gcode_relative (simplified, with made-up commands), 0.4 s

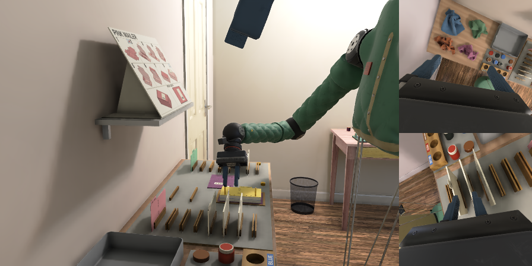R 590 -70 151, 6 66 -75, 97 -23 -13, 31. L 587 762 604, 36 2 -93, 4 -100 0, 110. Base. Camera 599 1050 573, 9 -97 -21, -100 -9 -1

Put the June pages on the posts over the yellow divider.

T1 G91 G1 X10.5 Y26.9 Z-27.6 A-6.2 B-4.7 C6.7 S30.7
T2 G91 G1 X0.4 Y0.3 Z-0.3
